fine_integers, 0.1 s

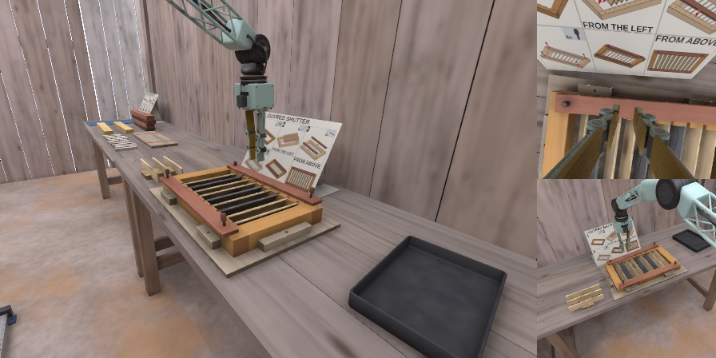R 1074 198 139, 5 -1 -100, 0 -100 1, 28. Camera 526 -575 388, 58 74 -34, 79 -61 3
107445,19796,13879,31310,-25,782,2781

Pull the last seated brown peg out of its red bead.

107145,25675,13779,31399,4,793,2781
